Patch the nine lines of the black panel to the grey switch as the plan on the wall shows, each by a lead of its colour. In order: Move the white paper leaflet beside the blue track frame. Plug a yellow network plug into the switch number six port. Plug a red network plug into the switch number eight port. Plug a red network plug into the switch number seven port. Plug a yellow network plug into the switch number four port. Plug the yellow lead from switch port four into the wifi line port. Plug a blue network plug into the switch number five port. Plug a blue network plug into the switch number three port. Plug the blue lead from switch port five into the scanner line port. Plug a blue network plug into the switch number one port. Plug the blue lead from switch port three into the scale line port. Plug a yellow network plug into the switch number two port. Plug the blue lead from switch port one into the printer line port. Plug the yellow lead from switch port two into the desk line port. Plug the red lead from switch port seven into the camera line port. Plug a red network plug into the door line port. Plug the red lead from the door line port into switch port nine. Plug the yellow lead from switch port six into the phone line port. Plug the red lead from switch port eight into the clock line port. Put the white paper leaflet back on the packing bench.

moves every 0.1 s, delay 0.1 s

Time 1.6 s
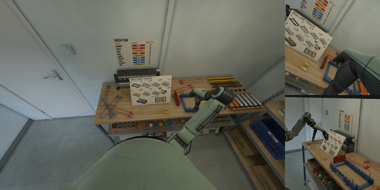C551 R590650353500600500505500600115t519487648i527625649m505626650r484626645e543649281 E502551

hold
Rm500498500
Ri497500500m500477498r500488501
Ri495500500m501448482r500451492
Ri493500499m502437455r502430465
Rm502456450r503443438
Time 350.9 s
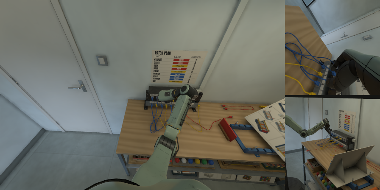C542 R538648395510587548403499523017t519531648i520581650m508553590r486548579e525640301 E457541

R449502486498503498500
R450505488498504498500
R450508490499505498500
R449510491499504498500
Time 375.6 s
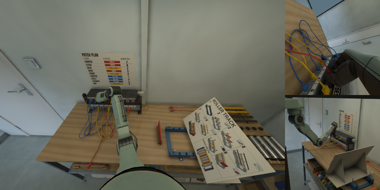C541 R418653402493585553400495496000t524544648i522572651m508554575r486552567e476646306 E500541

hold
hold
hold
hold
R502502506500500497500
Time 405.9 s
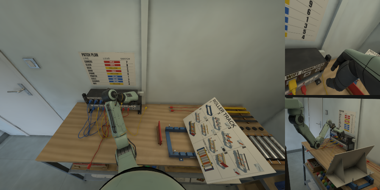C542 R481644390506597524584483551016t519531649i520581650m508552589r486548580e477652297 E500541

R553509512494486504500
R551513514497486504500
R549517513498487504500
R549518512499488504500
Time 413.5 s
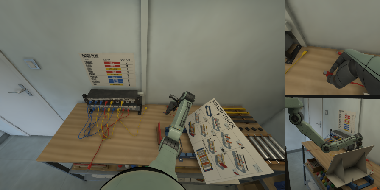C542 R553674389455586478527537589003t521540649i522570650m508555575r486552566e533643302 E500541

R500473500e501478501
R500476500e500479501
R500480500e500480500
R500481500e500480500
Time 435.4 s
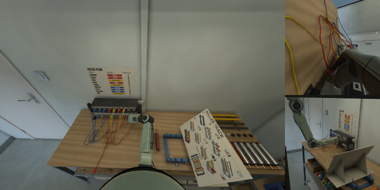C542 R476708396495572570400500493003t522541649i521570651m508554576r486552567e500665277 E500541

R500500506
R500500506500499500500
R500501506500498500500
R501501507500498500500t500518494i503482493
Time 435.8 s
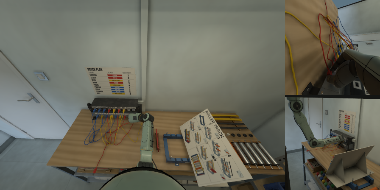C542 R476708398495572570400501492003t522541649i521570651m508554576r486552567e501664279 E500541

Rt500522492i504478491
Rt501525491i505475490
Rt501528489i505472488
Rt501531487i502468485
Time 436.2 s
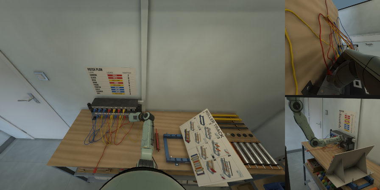C542 R477708400494572570401501490002t523541648i526570651m508555576r486552567e501663282 E500541

Rt500535485i499465482
hold
Rt504534485i506466483
R499500503t503526490i505474489
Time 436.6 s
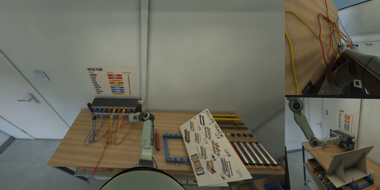C541 R477708400494572569401501490002t521541648i521569650m508555576r486552567e501663282 E500541

Rt501509497i502491497
R499500502t500499500i501500500
Ri500501500
R499501500t499499500
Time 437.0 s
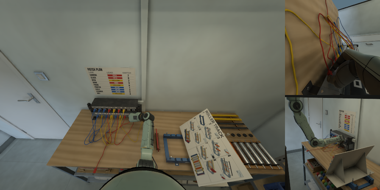C542 R476708400494572569401501490004t521540648i522571651m508555576r486552567e501663282 E500541

R500501493i499500500
R500501485t500498500i500502500
R500500484t500497499i499503499
R500500488i500503499
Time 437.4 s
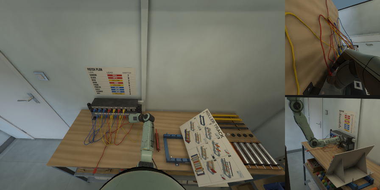C542 R476708396494572569401501490006t520538649i521572651m508555576r486552567e501664278 E500541

R500500494t500499500m500500502r500498504
Rt500501501m500498508r500497507
Rt499501501m500499505r500497508
Rm499499511r500499509
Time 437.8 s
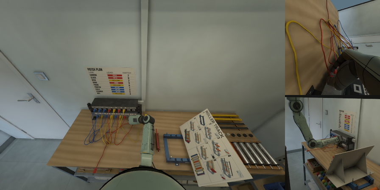C542 R476708393494572570401501490009t520536648i521575650m508554579r486549571e501665275 E500541

Rt499503500i500496500r500500506
Rt500505500
Rt500505500i500496500
Rt500505500i500496500
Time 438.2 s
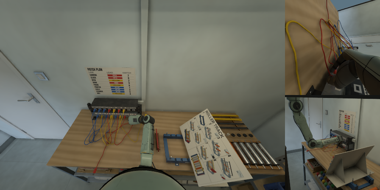C542 R476708393493572569401501490004t520539649i521573650m508552589r486548580e501665275 E500541

Rt500505500i501496500
Rt500505500i501496500
Rt500505500i501496500
Rt500505500i500496500
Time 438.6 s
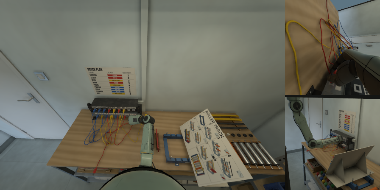C542 R476708393494572569401501490000t520545649i522568650m507553590r486548580e501665275 E500541

Rt500500499i500495500
Rt500509497i501492497m500500499r500500499
Rt500510497i501492497m500500498r500500498
R501500502m500500497
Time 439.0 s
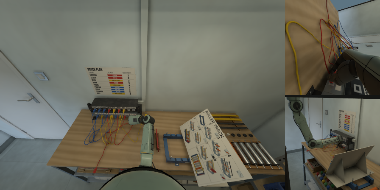C542 R476708393493572569401501490000t520546649i522565651m507553589r486548580e501665275 E500541

R502500508r500500498
R502500514
R503498518
R503499518
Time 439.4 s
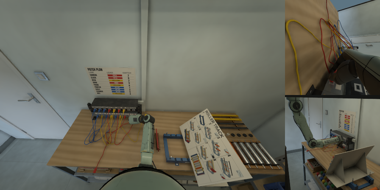C541 R477708395493572569401501490000t521549649i522567651m507553587r486548577e501664278 E500541

R503501517
R502502515
hold
hold
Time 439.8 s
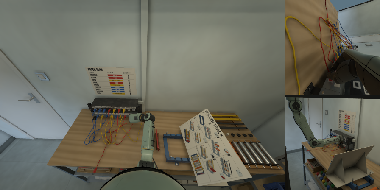C541 R477707398493573568401500489000t525551648i521568651m507553587r486548577e502663282 E500541

hold
R500503506t495504499i501491498
R498504499t495497500i501497499m500500501r500500501
R498504498t495490500i500503499m500500503r500500502
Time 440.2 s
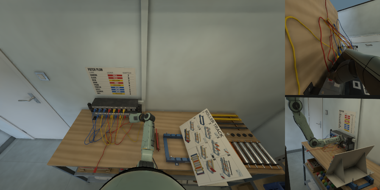C541 R477707398493572569401500489000t524551648i521568651m507553587r486548577e501664281 E500541

R499502498t496489500i500506499r500500503
R500495495t497489500i499506499r500500502
R502488491t498494500i499504500
R505484488499501501500t499499500
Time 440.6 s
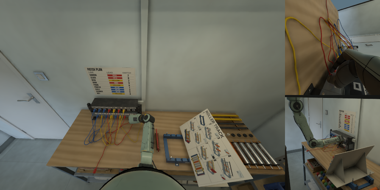C542 R477707395493572569401501490005t520539648i521573650m508553589r486548580e501665276 E500541

R509484488497503501500t500501500
R517489493494507501500
R524494497492509501500
R526498498491510501500
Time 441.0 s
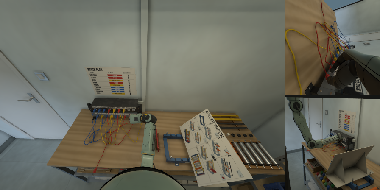C542 R481701390496575566400499495007t519538648i521574650m508553590r486548580e502666273 E500541

R524503498490511501500
R518514497489511501500
R512524497489511500500
R506528498491510500500
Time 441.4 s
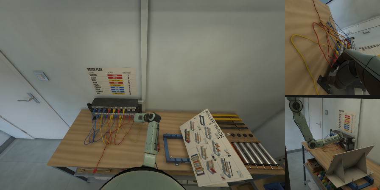C542 R492703388504584554401498512006t519538648i521574650m508553590r486548580e504665275 E500541

R503527498493507500500
R501525498495504500500
R501523499498503500500
R500518499
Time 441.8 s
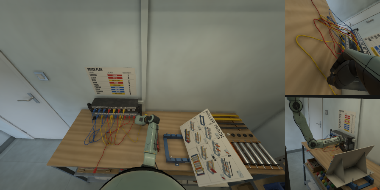C542 R494716387509590543403499523006t519538648i521574650m508553590r486548580e504665275 E500541

R500513499500500499500
R500507499
R500502500500500500500
hold
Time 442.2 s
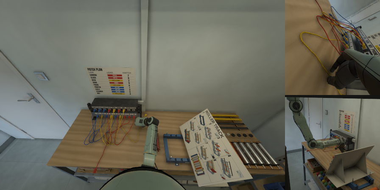C542 R494721387511590543403500524006t519538648i521574650m508553590r486548580e503665275 E500541

hold
Rt500503500i500497500
R500501500t500504500i500496500
Rt500504500i500495500
R500501498t500504500i501494500
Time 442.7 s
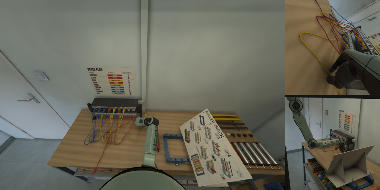C542 R494721387510590543403500524003t519540648i521573650m508553590r486548580e503665275 E500541

R499501489t500504500i501494500
R497501479t500504500i501493499
R496501474t500504500i501494499
R496501473t500504500
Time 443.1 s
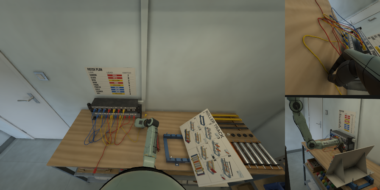C542 R493721382510590543403500524000t519545648i522567650m508553590r486548580e502667270 E500541

R496501473t500504500i500496500
R496501474t500505500
R496501474t500505500i501495499
R496501474t500506499i500498499
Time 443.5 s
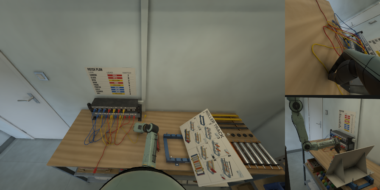C542 R491721371511590543403500524000t519548649i522564651m508553590r486548580e500669259 E500541

R497501476t501509497i501491497m500500499r500500499
R497501479t502519493i503482493m500500496r500500497
R498501488t503528489i505475489r500500496
Rt504531488i505474488m501500496r500500496
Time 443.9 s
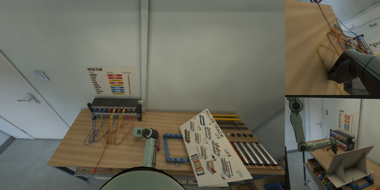C542 R490721361511590543403500524000t519548650i523561650m508553588r486548579e499671249 E500541

Rm501500496r500500497
Rt504530488m500500496r500500497
R500501500m500500496r500501497
Rm500500496r500501497
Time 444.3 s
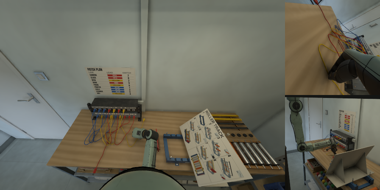C542 R490721360511590543403500524000t518549650i523561650m508553582r486548574e498671248 E500541

R500502499m500500496r500501497
R499502494m500500497r500501497
R498502487m500501497r500501497
R497502484r500501498
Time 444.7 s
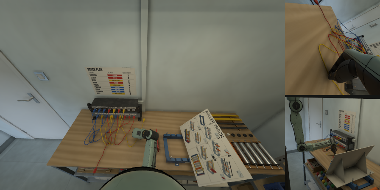C542 R490721359511590543403500524000t518549649i523561650m508553578r486550570e498671247 E500541

R497502483r500501498
R497502483r500501499
R497502484
R497502485
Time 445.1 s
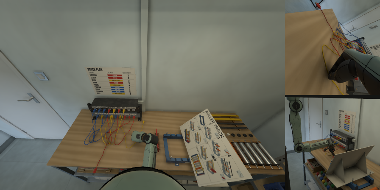C542 R488721352511590543403500524000t518549649i523561650m508554576r486551567e497671241 E500541

R497502487
R498502492
hold
R500502499
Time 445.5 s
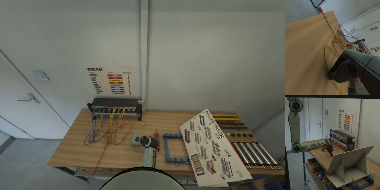C542 R487721348511590543403500524000t518549649i523561650m508554576r486552567e496671236 E500541

hold
Rt504529488
R500501500t503519492i503483492m500499503r500499503
R500499500t502501497i500501498m500499507r500499506
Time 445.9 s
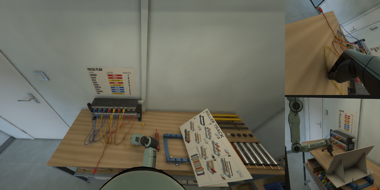C542 R487721347511590543403500524000t518549649i523561650m508554576r486551567e496671235 E500541

Rt502488499i499513500m500497510r500497511
Rt501487500i498513500m500499509
Rm500500503r500499506
R500498500t500499501i499502501m500500503
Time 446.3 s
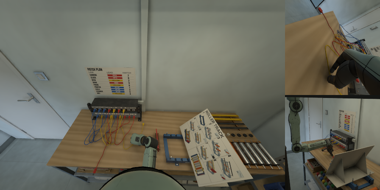C542 R487721347511590543403500524004t519539648i521573650m508551587r486548578e496671236 E500541

R500492501t501498500i500502500m500501502
R501485503t501497500i500503500
R504481509502500500500t500496500m500501501
R508481517505499499500t500499500i500501500
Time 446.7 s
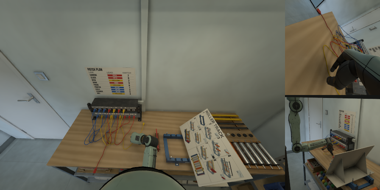C542 R488717348511590543403500524010t520536649i521577650m508552589r486548580e496671236 E500541

R513480527507499498500t500497500i499503500
R516479535509499498500t500496500i499504500
R519479539510499498500
R519480539510499498500
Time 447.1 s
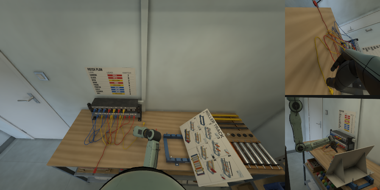C542 R494707362512584554403499523015t520532649i520580650m508553589r486549580e498671244 E500541

R517482534509499498500
R513486527508499498500
R509496518506499498500
R506507511504500499500
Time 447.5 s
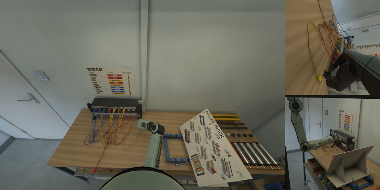C542 R501700376513576564402500521017t519531649i520581650m508553589r486549580e501670255 E500541

R503514506
R501517502
R500512500
R500504499
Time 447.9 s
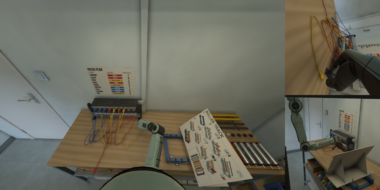C542 R502706378514574565402500521017t520531649i520581650m508553589r486548580e501670256 E500541

hold
hold
R499506509500501500500
R498512519500502500500
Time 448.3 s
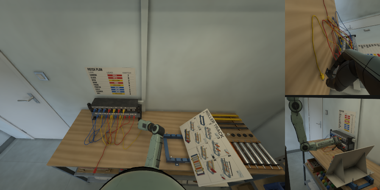C542 R502707379514574566402500521017t520531649i520581650m508553589r486548580e501670256 E500541

R498519525500504500500
R498523526500506500500
R498523518500505499500
R498519510501504499500
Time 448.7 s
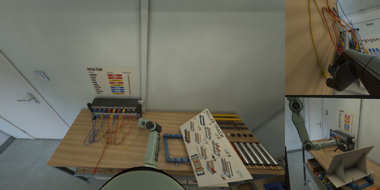C542 R501716389518575564404500528017t520531649i520581650m508553589r486548580e502669263 E500541

R499515504
R500512501
R500507500
hold
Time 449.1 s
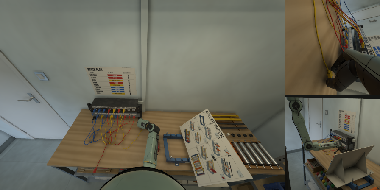C542 R501722391520574564405500530017t519531649i520581650m508553589r486548580e502668265 E500541

hold
Rt500503500i500498500
Rt500506500i501495500
Rt500506500
Rt500505500i501494500
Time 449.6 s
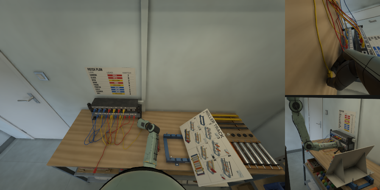C542 R501722391520574564405500530012t519535649i520579650m508553589r486548580e502668265 E500541

Rt500504500i501494500
Rt500504500i501493500
R500501500499500500500t500504500i501492500
Rt500505500i501492499
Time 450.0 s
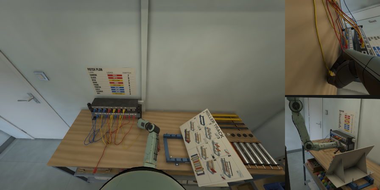C542 R501722391520574564405500530005t520540649i521575651m508553589r486548580e502668265 E500541

Rt500502500i501492499
R501502500t501512496i503484495m500500499r500500498
Rt503525490i505472488m500500496r500500496
Rt504535484i507463482
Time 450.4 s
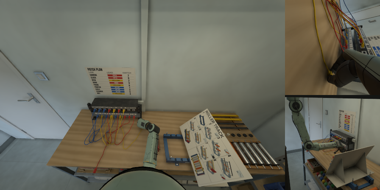C542 R501722391520574564405500530001t520542649i521571651m508553589r486549579e502668265 E500541

Rm500500496r500500496
Rm500500496r500500497
R501501500m500500496r500500497
R500496500m500500496r500501497
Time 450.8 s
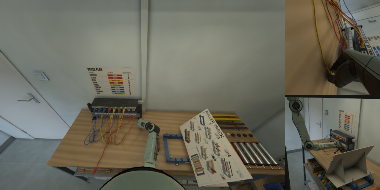C542 R501722391520574564405500530000t519543648i522571651m508553583r487549574e502668265 E500541

R500489500
R498478501t505527489i505470487m500500496r500501497
R495470500500499500500t505520493i503477491r500501497
R489468497500498500500t505515495i503482493m500500497r500501497
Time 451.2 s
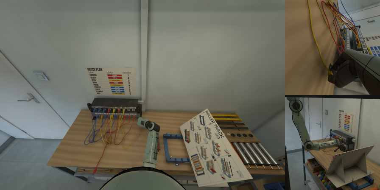C542 R500715391520574564405500530000t518543648i521571651m508553578r486550570e502668265 E500541

R483469496500497500500t505518494i504480493m500501497r500501498
R475469495500496500500t504522492i504477491m500501498r500502498
R469467495500495501500t504525490i504474489r500501499
R467466497500495501500t504522492i503477491
